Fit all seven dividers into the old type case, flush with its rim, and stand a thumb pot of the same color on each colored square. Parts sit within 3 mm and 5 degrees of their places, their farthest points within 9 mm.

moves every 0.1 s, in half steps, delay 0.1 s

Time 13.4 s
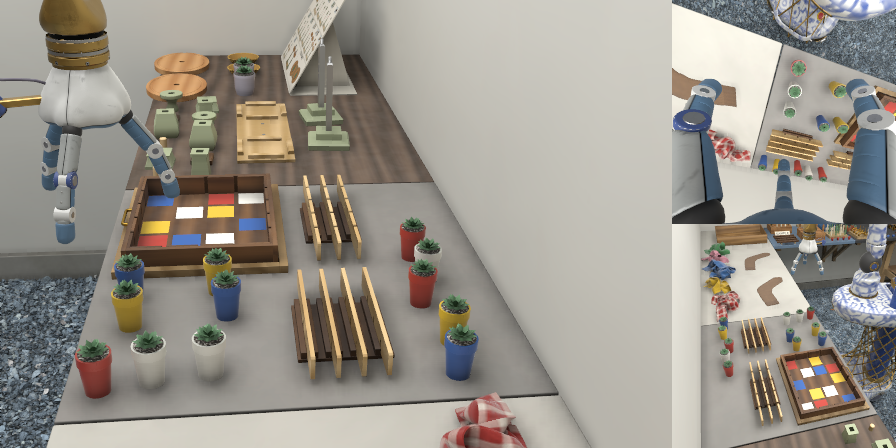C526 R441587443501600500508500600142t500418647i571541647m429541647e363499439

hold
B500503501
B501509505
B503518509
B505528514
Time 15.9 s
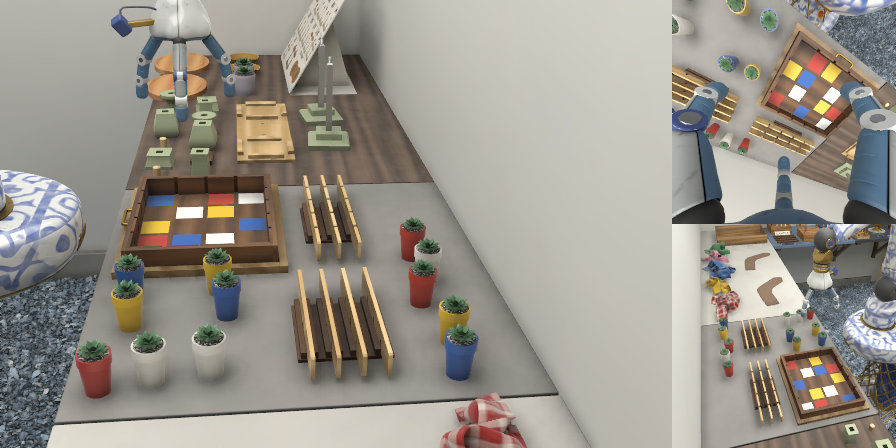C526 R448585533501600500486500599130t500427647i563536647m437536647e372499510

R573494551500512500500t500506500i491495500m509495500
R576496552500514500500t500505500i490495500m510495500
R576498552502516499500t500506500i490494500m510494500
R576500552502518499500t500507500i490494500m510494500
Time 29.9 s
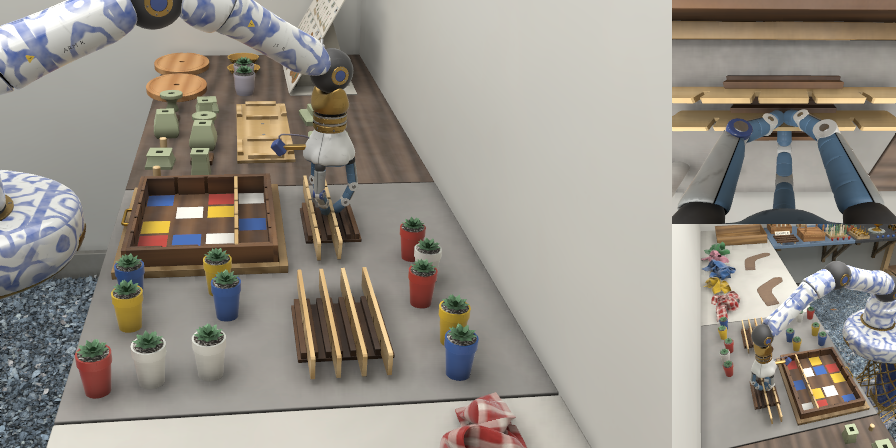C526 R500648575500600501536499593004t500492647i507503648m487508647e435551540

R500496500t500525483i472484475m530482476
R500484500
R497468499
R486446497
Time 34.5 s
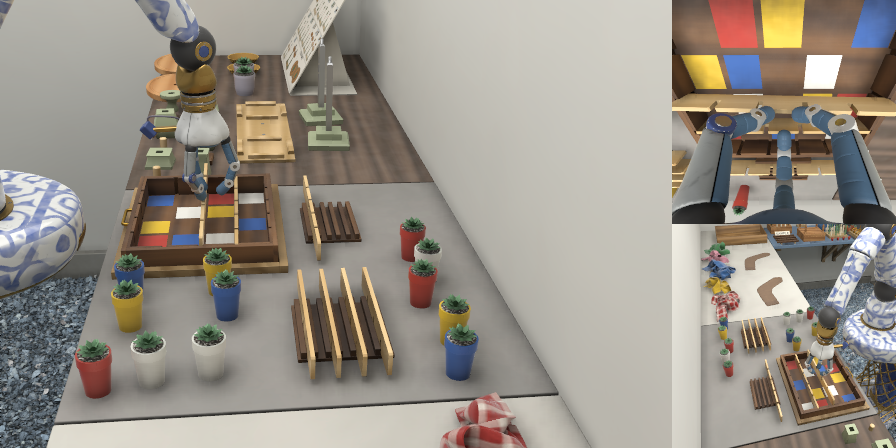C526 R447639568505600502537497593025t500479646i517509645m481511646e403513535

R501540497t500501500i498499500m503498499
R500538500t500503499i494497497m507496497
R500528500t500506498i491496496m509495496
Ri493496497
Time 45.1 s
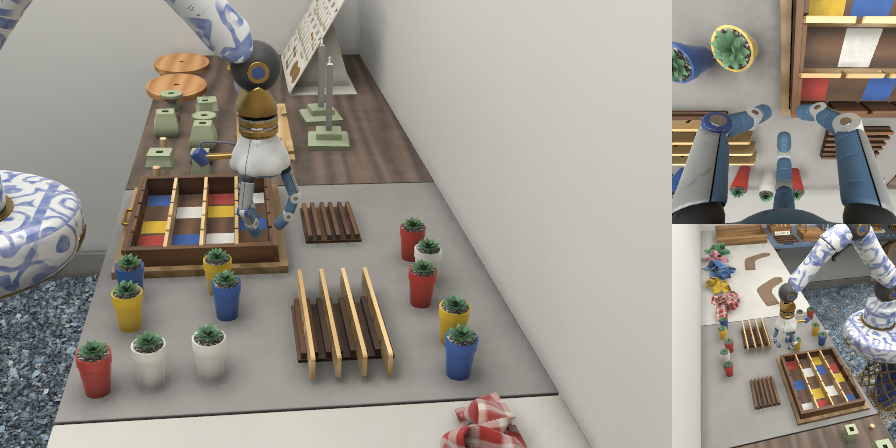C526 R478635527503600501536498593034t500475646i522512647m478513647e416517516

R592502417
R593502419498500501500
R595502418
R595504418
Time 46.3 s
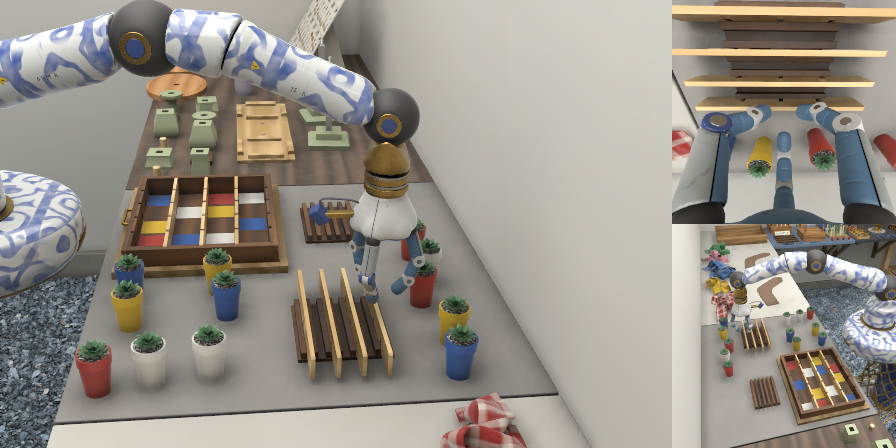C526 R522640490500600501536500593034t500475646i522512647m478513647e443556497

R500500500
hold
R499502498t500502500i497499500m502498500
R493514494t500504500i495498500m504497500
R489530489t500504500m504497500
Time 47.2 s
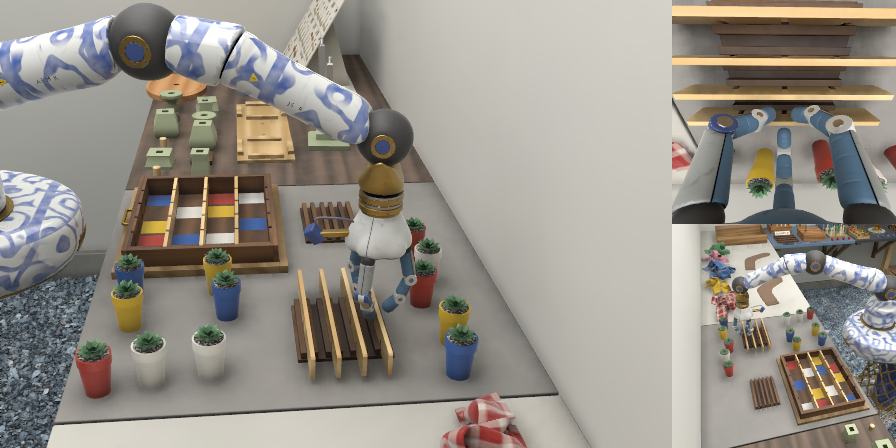C526 R520647489500600500536500593020t500481646i515509647m484509647e444557496

R500502500t500504501i495497500m505497500
R500502500t500505500i495497500m505497500
Rt500506500i495497500m505497500
Rt500506499i499500499m501499499
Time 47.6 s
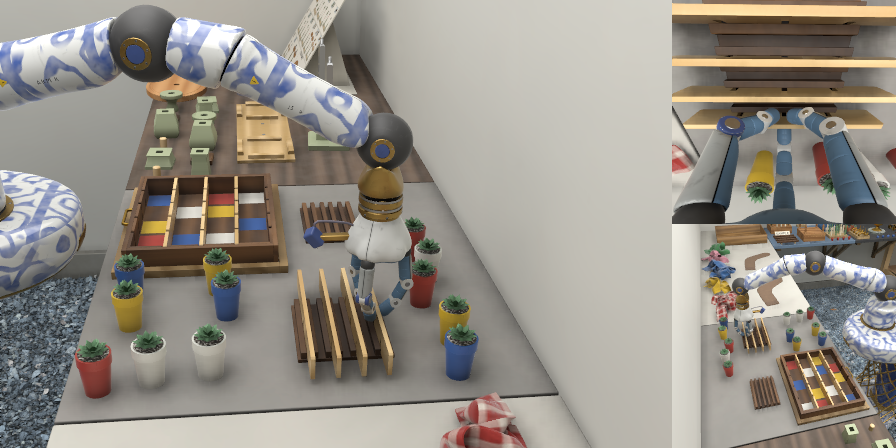C526 R520648489500600500536500593010t500486647i511506647m489507647e444558496

Rt500506499
Rt500507499
Rm501499499
R500500500t500504498i495498498m506495497
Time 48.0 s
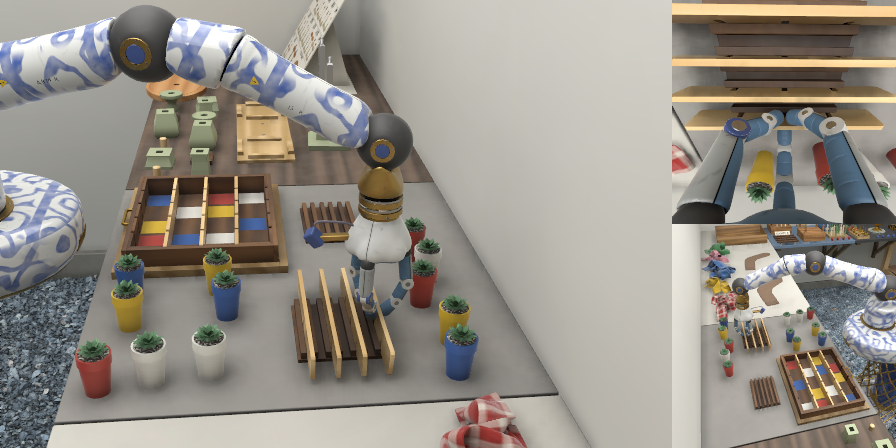C526 R520648489500600500536500593007t500491647i510506646m488508648e444558496

R500502500t500512492i484491490m518488489
Rt500520486i475486481m528483479
R500496500t500522484i474485478m530481475
R500480500t500521485i476486480m530482476
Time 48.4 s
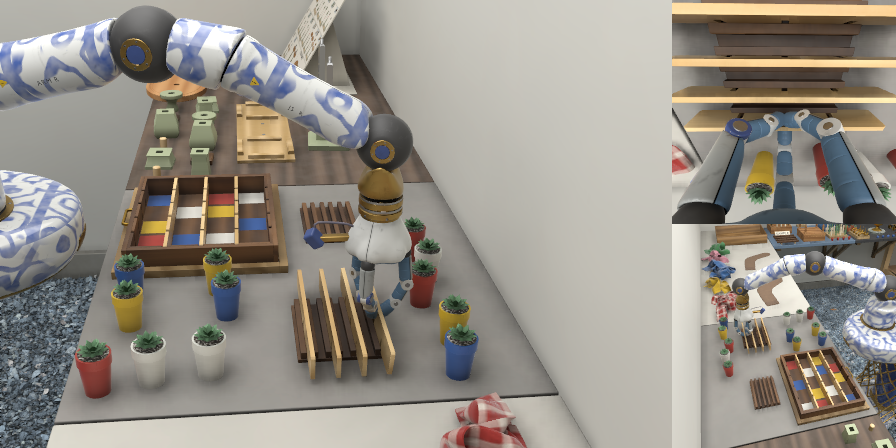C526 R520648489500600500536500593001t500494646i506503644m489507647e444558496

R496462501i476487480
R482440514500508500500
R463424531500518500500
R435430555498534501500
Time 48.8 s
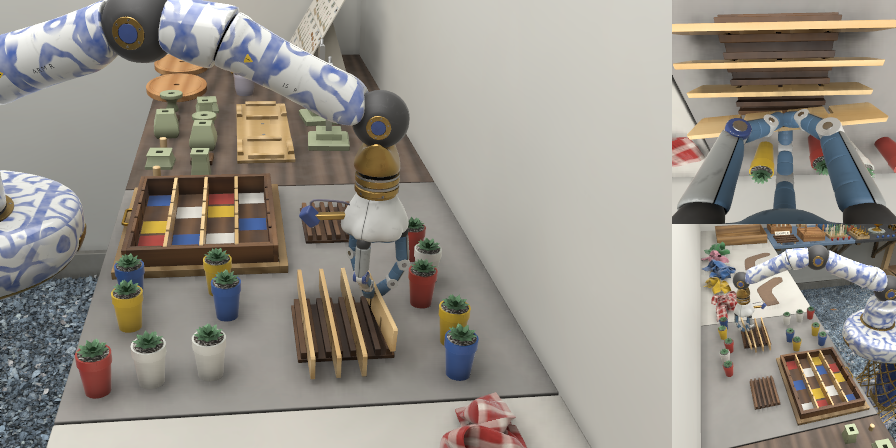C526 R518638491501600500540499592001t500494645i506502644m490508646e442552497

R412448572498548501500
R401468583498562501500
R398480585498570501500
R399490584498576501500m528481477
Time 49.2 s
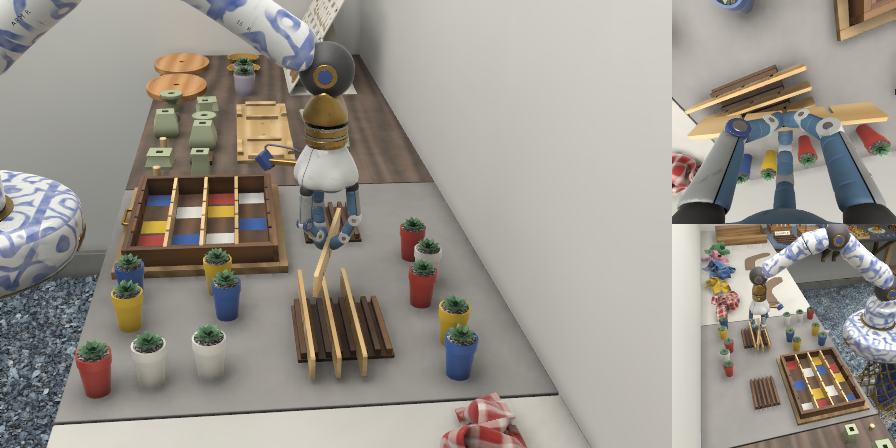C526 R499629506502600499572499570001t500494645i506502644m490508646e429529506

R402496580498576501500
R402498580498576501500
R401500583498578501500
R399504584499576498500
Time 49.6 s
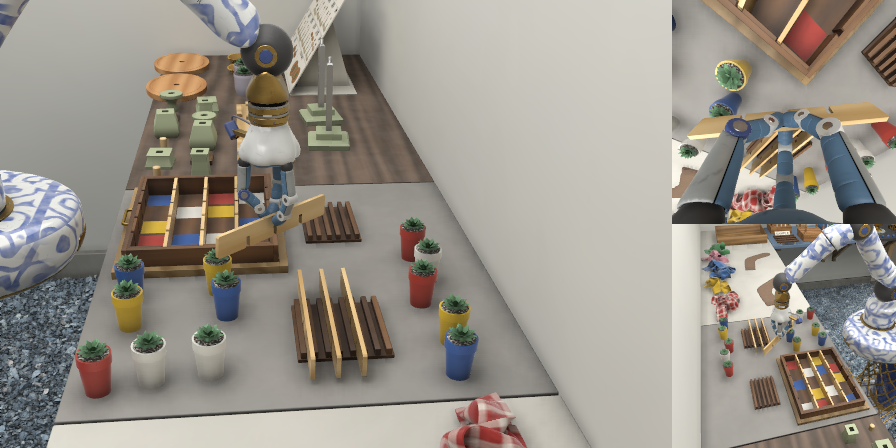C526 R478628523502600497598499521001t500494645i506502644m490508646e414516518

R399506584499570498500
R402510580500562500500
R411518575500552500500
R434526556500536500500e472498539
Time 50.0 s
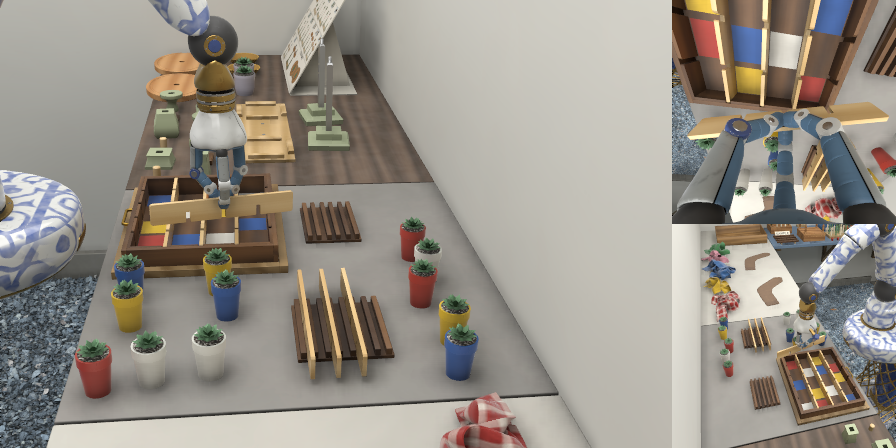C526 R456630540502600496596497472001t500494645i506502644m490508646e400509528

R457530534498520501500e491506531
R480524516e505506518
R493514505e507504506
Re504502500
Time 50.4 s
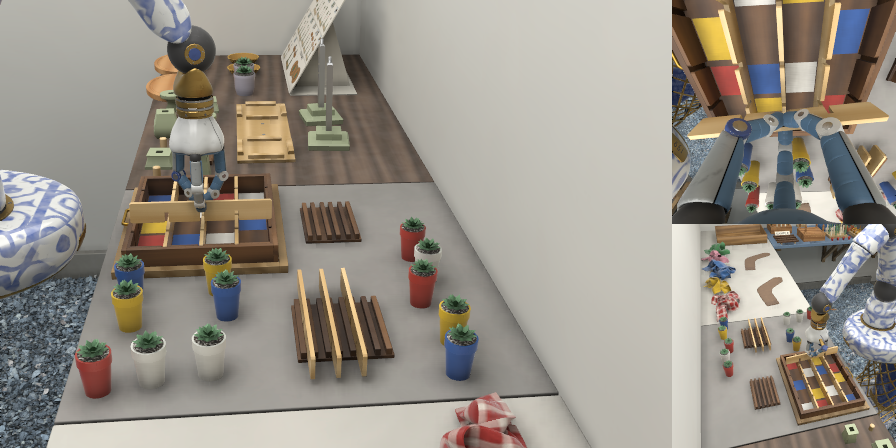C526 R448635546502600495591496459001t500494645i506502644m490508646e397510534

hold
hold
R500504500501506497500
R498508501501510497500
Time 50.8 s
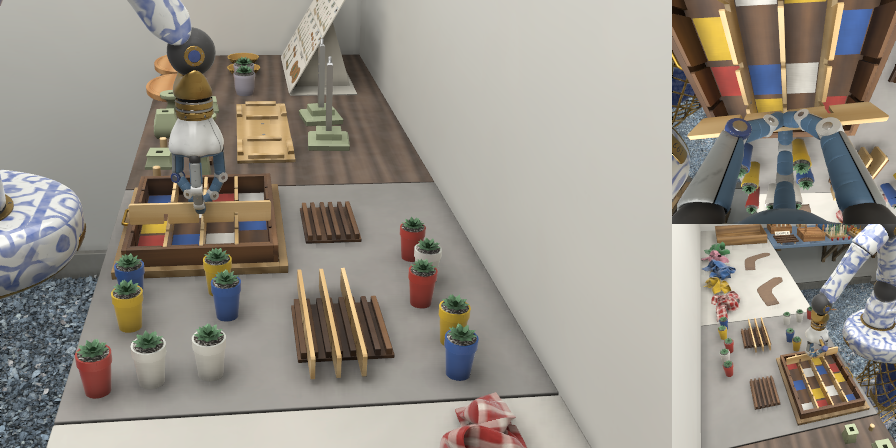C526 R448636546502600495591496459001t500494645i506502644m490508646e397510534

R498512501501508497500
R498516501
R498516501
R499516498
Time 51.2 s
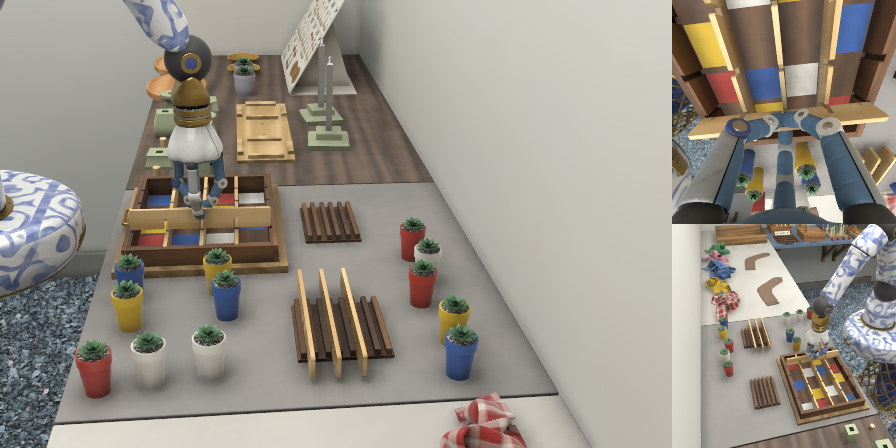C526 R447639547503600496589495455001t500494645i506502644m490508646e398511535

R499518498
R500518500
R498514501
hold
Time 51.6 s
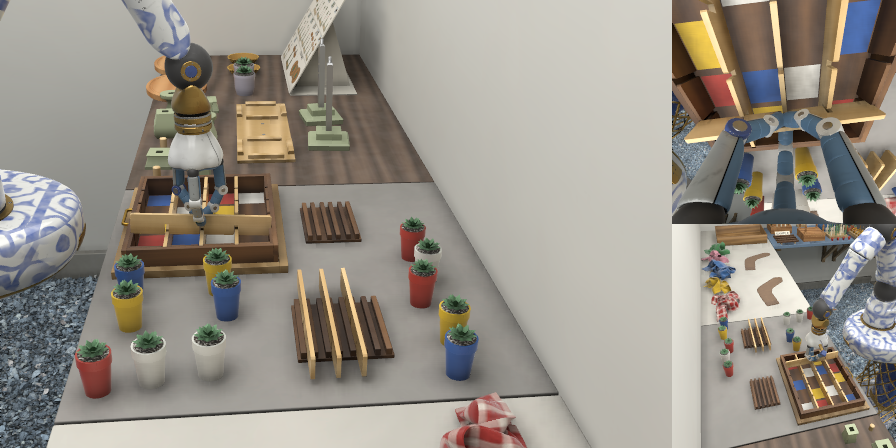C526 R448642546504600496589495455000t500494645i506502644m491508646e400512537

hold
hold
R497506499t500511494i487493491m515489490
R497506499500498500500t500501500i499500500m501500500
R497508499500494500500t500499500i501500500m499500500
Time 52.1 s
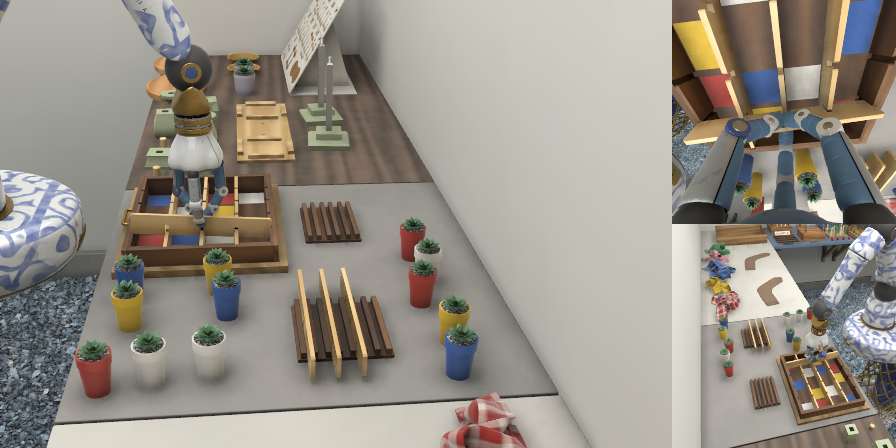C526 R448642546504600496589495455001t500494645i506502644m490509646e400513537

R497504499500488500500t500498500i501500500m499500500
R499482498498488501500t500498499i501501499m499500499
R502462495499490503500t500498499i502501499m499500499
R505464490t500490500i508505501m493503499
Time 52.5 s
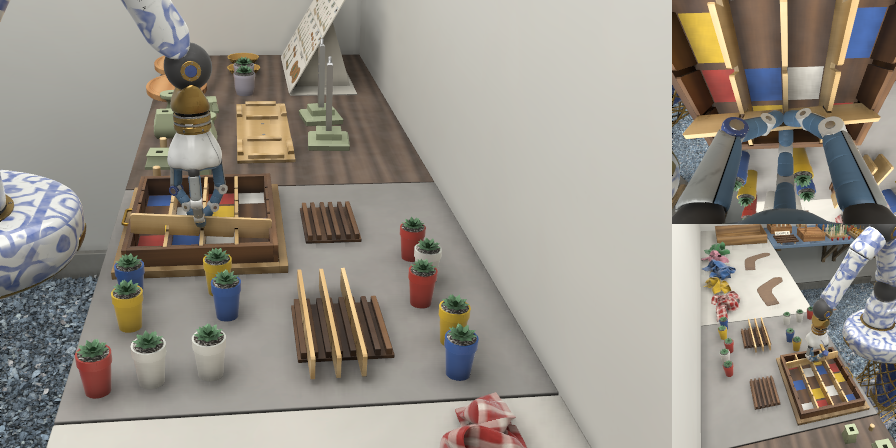C526 R447640546504600495592495462007t500490646i508503644m488510647e400512536

R507478484501498502500t500488501i508506502m493502500
R506492487499498503500t500491501i507505502m495500500
R503504490499500503500i504503502
R502518495
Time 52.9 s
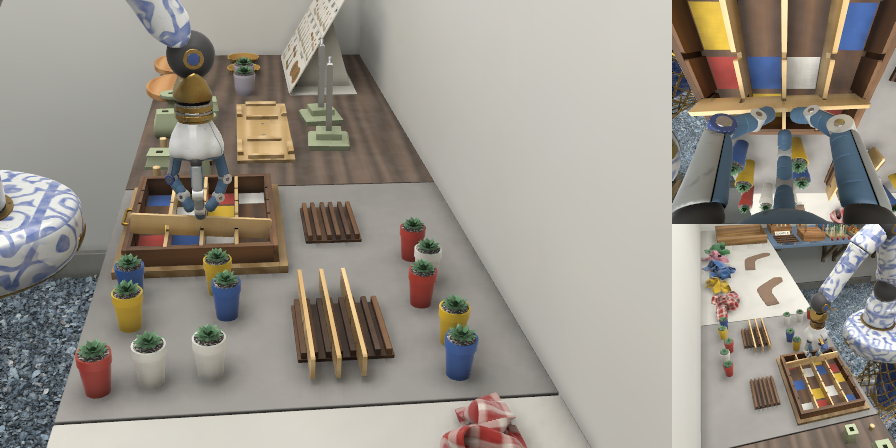C526 R448636544502600495593496464024t500480646i516509646m482511646e398510533

R501528497
R500534500
R500538500t500500501
R500538500i501502501
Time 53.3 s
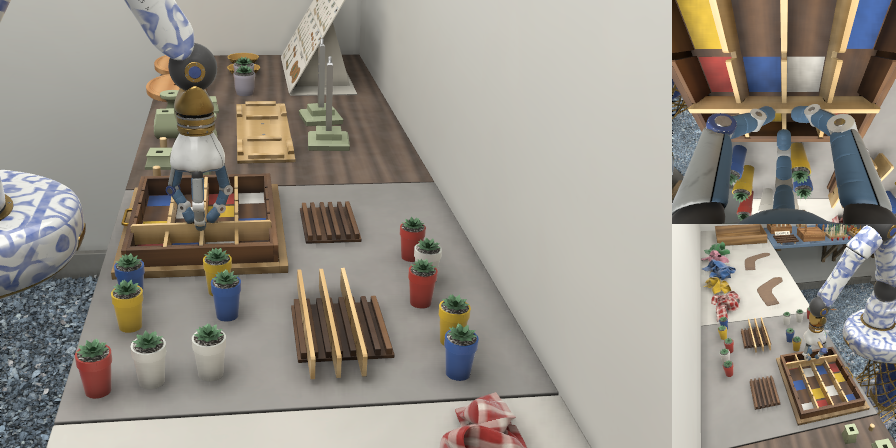C526 R449642543502600495593497463024t500480646i517509646m482511646e402512534

R500536500
R502528499i502502501
hold
Rt500501500i497498499m505497498
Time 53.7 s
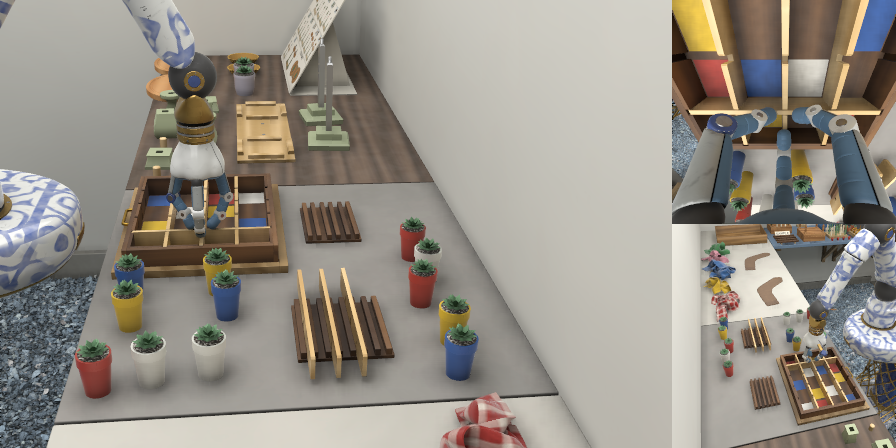C526 R448644543501600496593497463023t500481645i516510645m482511646e404514535

Rt500504499i493495498m509495497
R502524499t500506498i491494496m510494495
R504508499t500502500i497497499m504498498
R509492495t500495503i506503503m494503502
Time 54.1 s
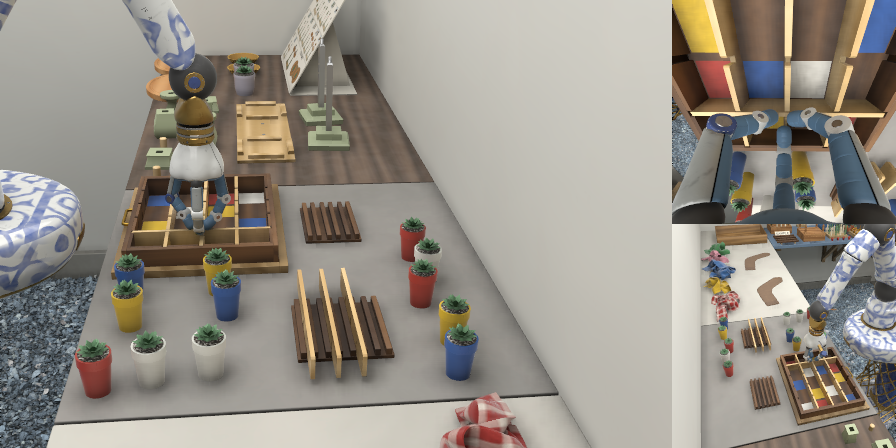C526 R448645544501600496593498463009t500485642i510506642m490506642e404514535

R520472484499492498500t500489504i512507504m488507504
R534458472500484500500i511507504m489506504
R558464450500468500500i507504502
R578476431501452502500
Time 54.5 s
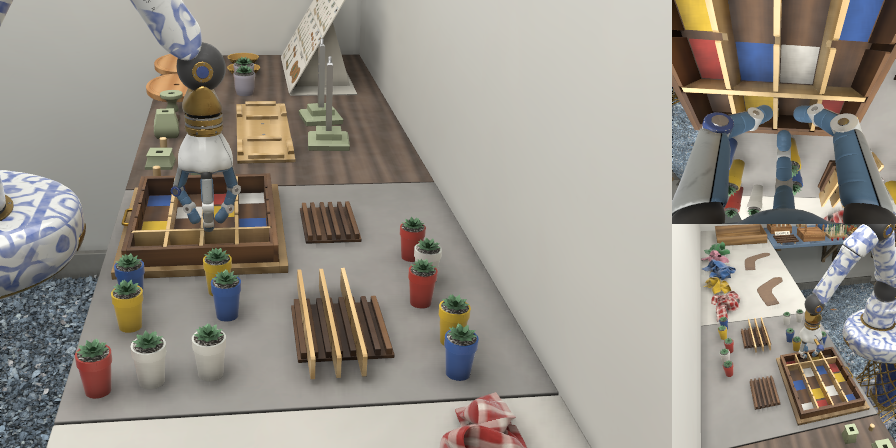C526 R454639539501600496596498472031t500476646i520512646m480512646e403512532

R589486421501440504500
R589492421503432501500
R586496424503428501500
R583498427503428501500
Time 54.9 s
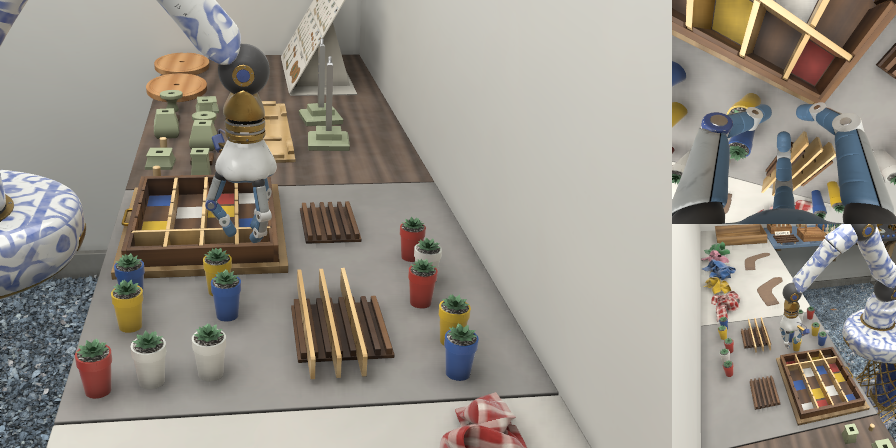C526 R473636523501600497598500517034t500475646i521512647m478512647e413515521

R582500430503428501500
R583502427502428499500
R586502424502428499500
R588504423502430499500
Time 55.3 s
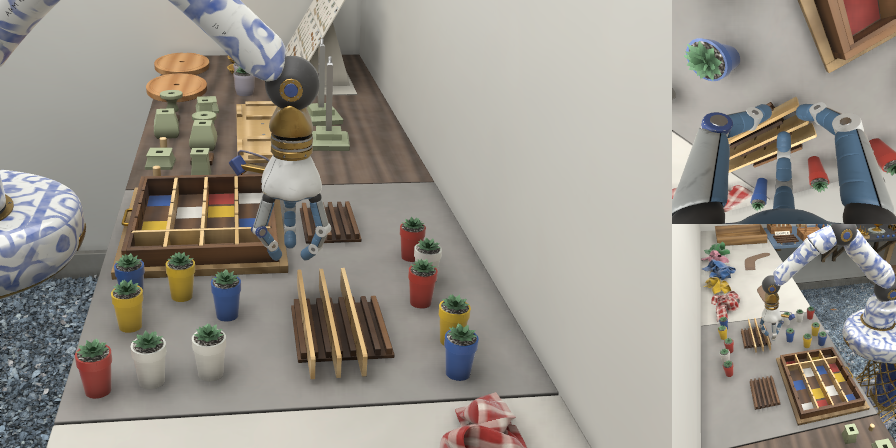C526 R491636507500600499576501565034t500475646i522512647m478512647e424524509

R586506424502438499500
R580508429502450499500
R561514447501466497500
R540518465501480497500
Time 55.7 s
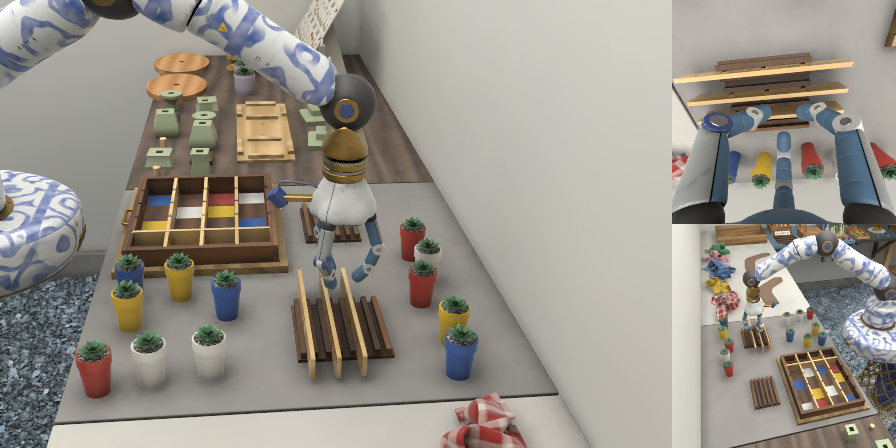C526 R509637492499600500542500591034t500475646i522512647m478512647e435538497

R520514486501490497500
R507510497
R501504502499500498500
hold
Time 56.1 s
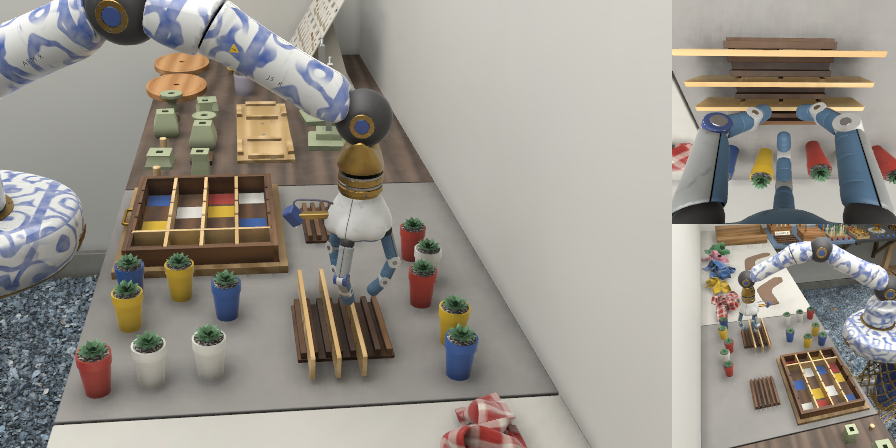C526 R513640489500600501536499593034t500475646i522512647m478512647e438545494

hold
hold
R494516496t500505500i496497500m505498500
R490532491
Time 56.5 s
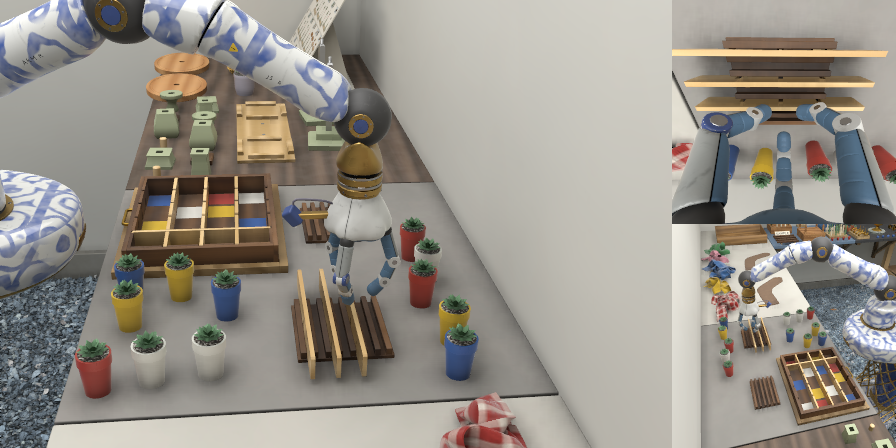C526 R513640489501600500536499593034t500475646i521512647m478512647e438545494

R493534492t500505500i495497500m505497500
R497528497t500505500i495498500m505497500
R499518498t500505500i495498500m505497500
R499508498t500505500i495497500m505497500
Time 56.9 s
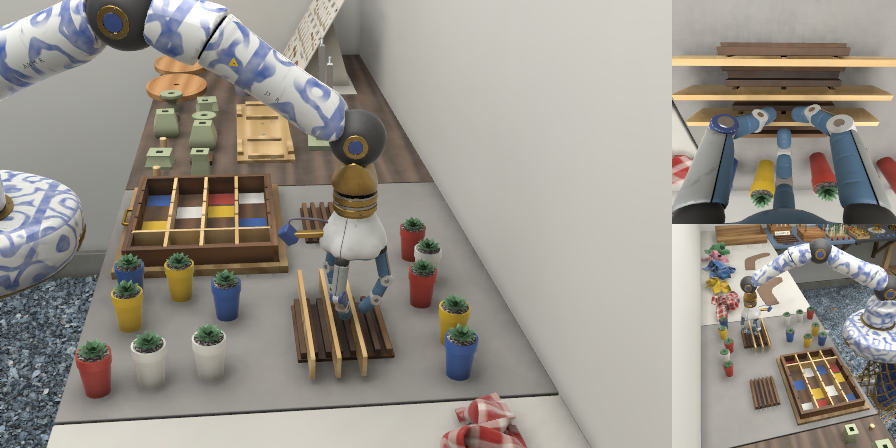C526 R512647488500600500536499593020t500482646i516509647m484509647e439547493

R500502500t500505500i495497500m505497500
R500502500t500505500i495497500m505497500
Rt500505500i495497500m505497500
R500500500t500505500i499499499m501500499
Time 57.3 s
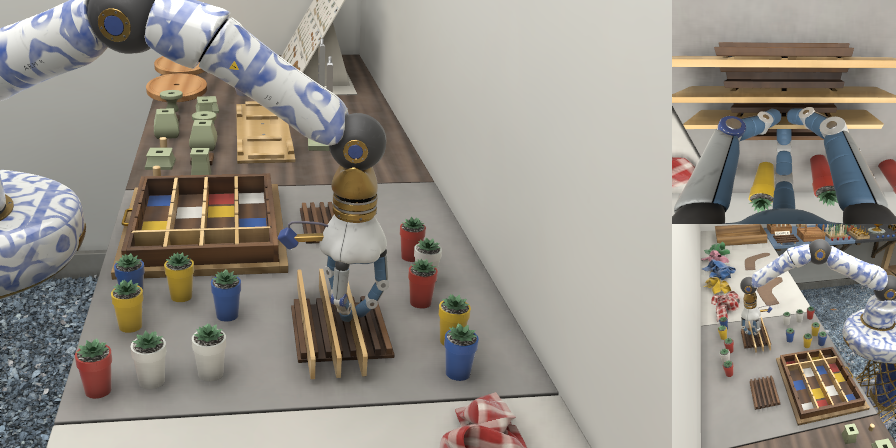C526 R512648487500600500536499593009t500488647i511506647m489507648e439548493

Rt500506500
Rt500506499i500501499
Rt500506496i492496496m510493495
R500502500t500513491i481490489m522486487
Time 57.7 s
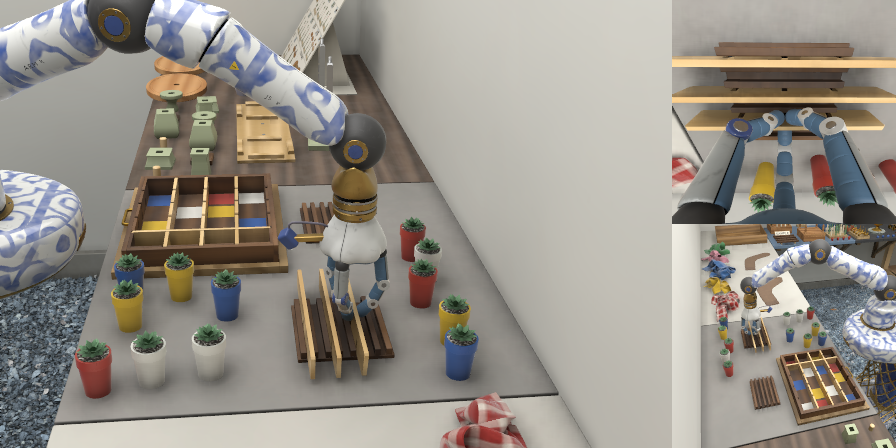C526 R512648487500600500536499593007t500492647i510505646m488509648e439548493

Rt500520485i473484479m531481477
Rt500522485i474486478m531481475
R500496500
R500482500i475487479
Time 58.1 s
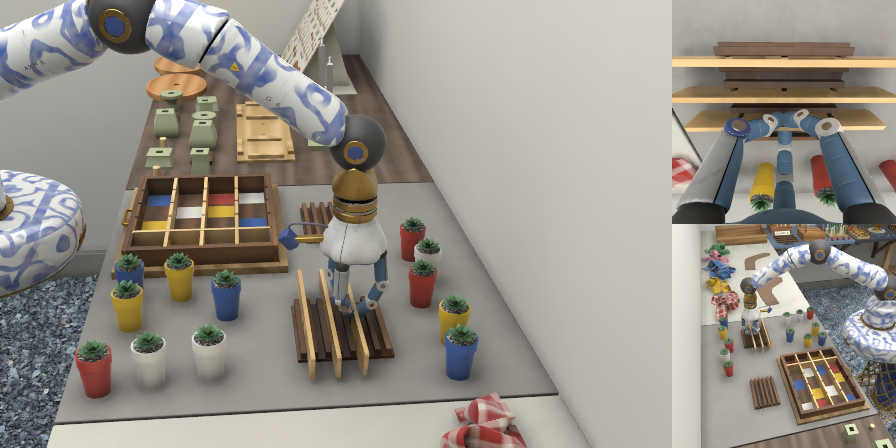C526 R512648488500600500536499593001t500493645i506502644m490507647e439548493

R496466501
R486448514500506500500
R475436529500514500500
R454438554498526501500
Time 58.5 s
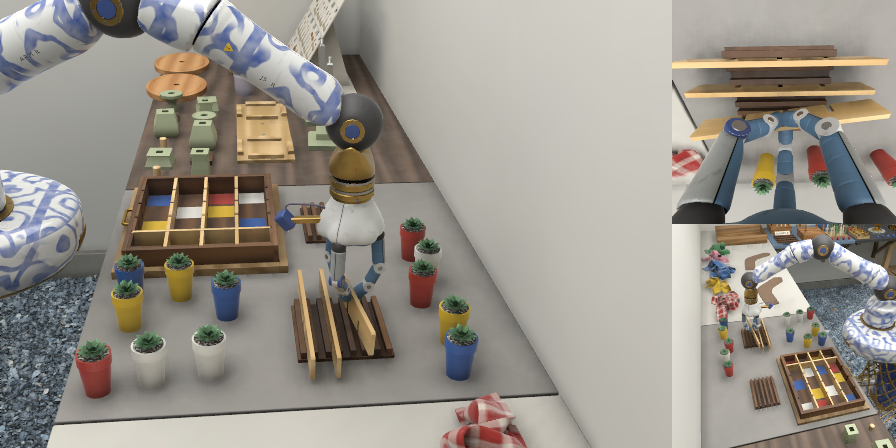C526 R510640489501600500539499592001t500493645i506501644m491508647e437543494

R435452576498538501500
R424466587498548501500
R419478591498556501500
R420490593498564501500
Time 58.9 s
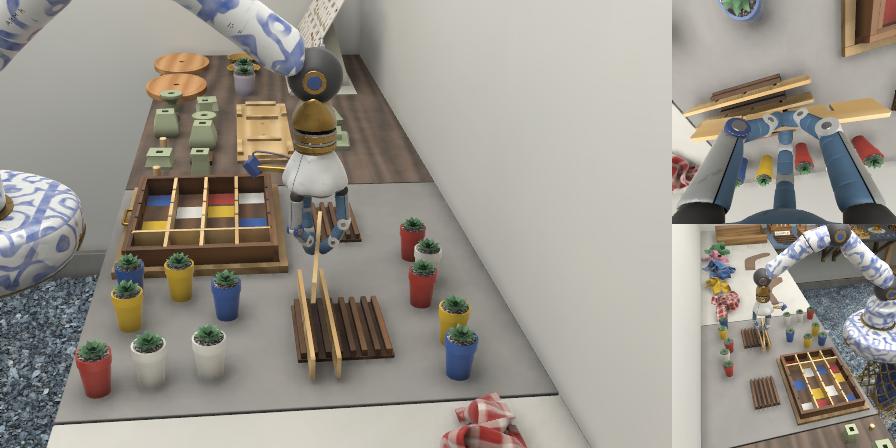C526 R496630505502600499565500576001t500493645i506501644m491508647e427527503

R421494595498568501500
R420498593498570501500
R419500591500570500500
R421500590499570498500
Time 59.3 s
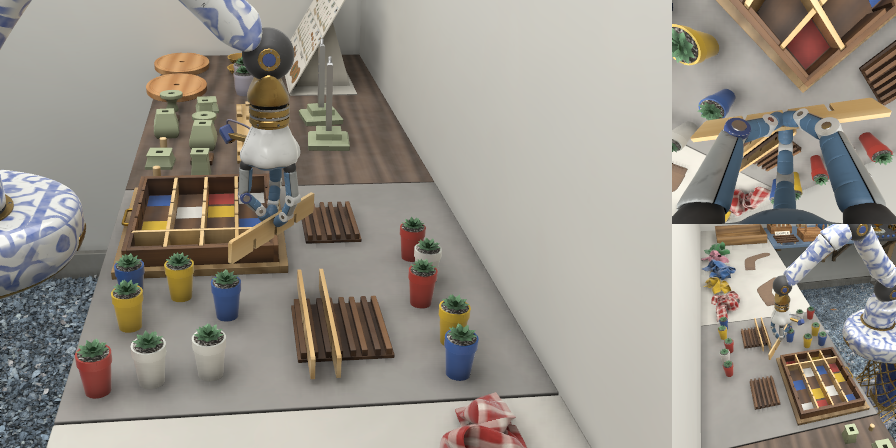C526 R478630525502600497594499535001t500493645i506501644m491508647e415517516

R422500592499568498500
R420502593499564498500
R420504593500560500500
R424508587500550500500
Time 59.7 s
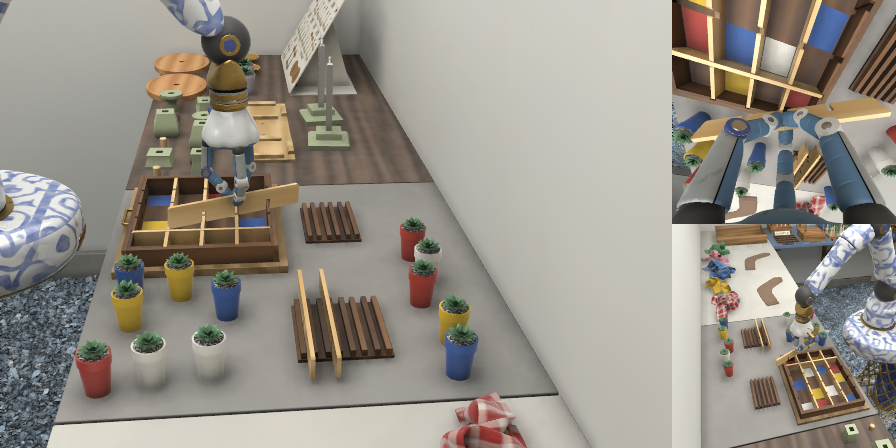C526 R460630545503600496599497487001t500493645i506501644m491508647e404511527

R431512578498542501500e465498548
R449520558500528500500
R468524538500516500500
R485518517500508500500
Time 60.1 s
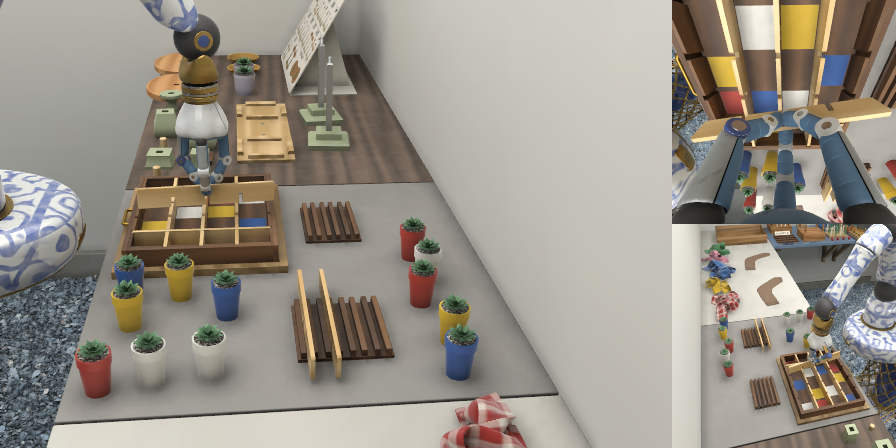C526 R447633559502600495592496461001t500493645i506501644m491508647e397511537

R496510506
hold
R500502500
hold
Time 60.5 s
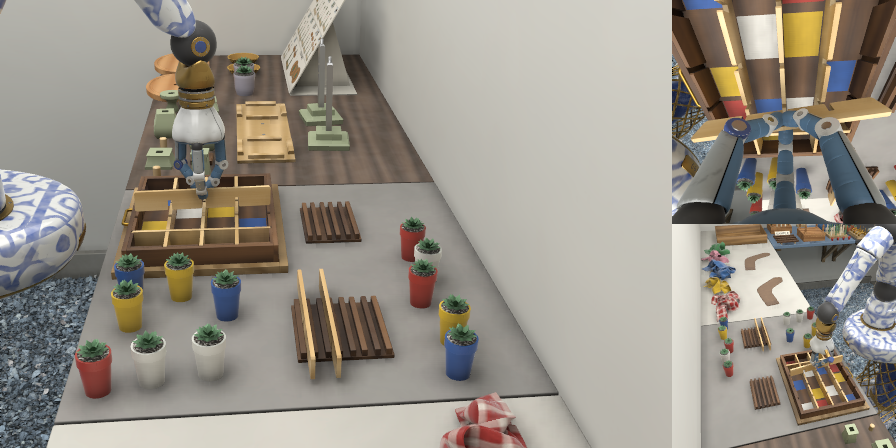C526 R446636561502600495591496459001t500493645i506501644m491508647e397512539

hold
R500498500502504499500
R499496498501510497500
R497494499501514497500
R497496499499514498500
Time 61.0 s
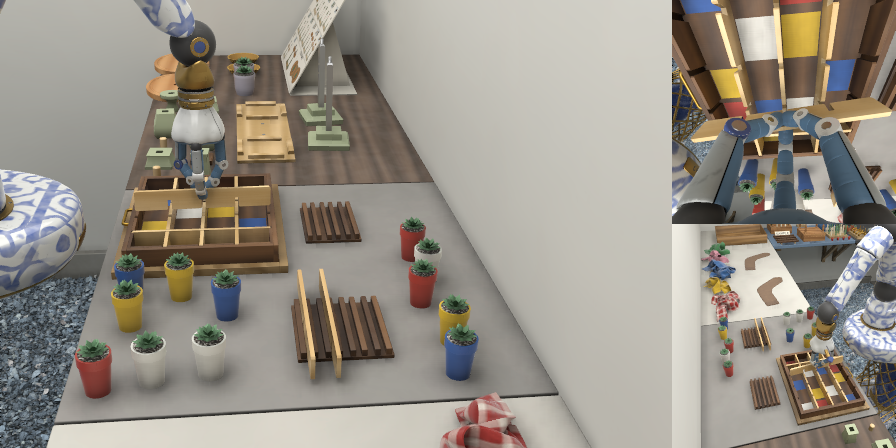C526 R446635561503600496590496456001t500493645i506501644m491508647e396511539

R499500498499510498500
R500504500
R500504500
hold
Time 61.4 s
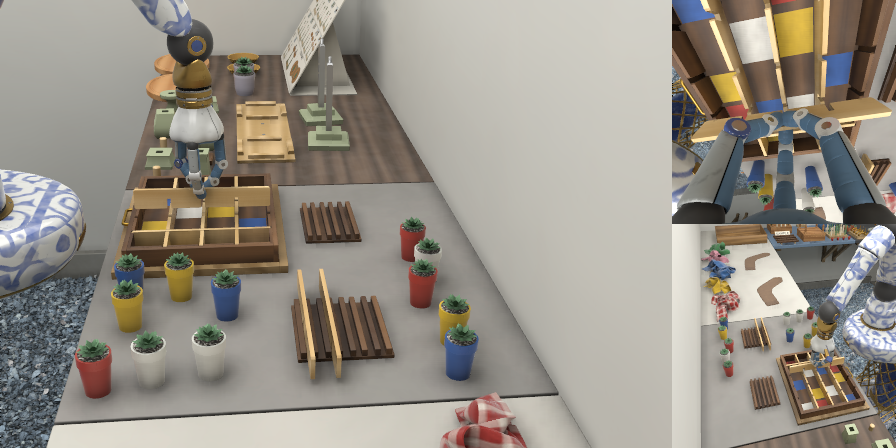C526 R446635561504600496586495449001t500493645i506501644m491508647e396511539

hold
hold
R500510500
R499520498
